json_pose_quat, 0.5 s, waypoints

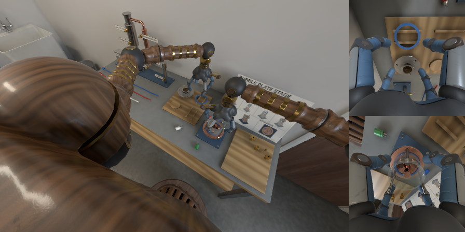R 560 89 967, 0 0 -100, 98 -18 0, 115, tips 0 -67 178, 67 0 179, 0 67 179, -67 0 179. L 776 334 947, 0 0 -100, -65 -76 0, 118, tips 0 69 179, 68 0 179, 0 -69 179, -68 0 179. Camera 96 46 1610, 45 35 -82, 61 -79 0
{"right": {"position": [0.560, 0.089, 0.967], "rotation": [0.002, 0.768, 0.641, 0.001], "gripper": 0.115, "thumb": [0.000, -0.067, 0.178], "index": [0.067, 0.000, 0.179], "middle": [0.000, 0.067, 0.179], "ring": [-0.067, 0.000, 0.179]}, "left": {"position": [0.776, 0.334, 0.947], "rotation": [0.002, 0.938, -0.348, 0.001], "gripper": 0.118, "thumb": [0.000, 0.069, 0.179], "index": [0.068, 0.000, 0.179], "middle": [0.000, -0.069, 0.179], "ring": [-0.068, 0.000, 0.179]}}

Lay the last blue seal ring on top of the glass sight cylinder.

{"right": {"position": [0.561, 0.086, 1.039], "rotation": [0.002, 0.741, 0.671, 0.001], "gripper": 0.081, "thumb": [0.000, -0.048, 0.179], "index": [0.049, 0.000, 0.179], "middle": [0.000, 0.049, 0.179], "ring": [-0.048, 0.000, 0.179]}, "left": {"thumb": [0.000, 0.068, 0.179]}}
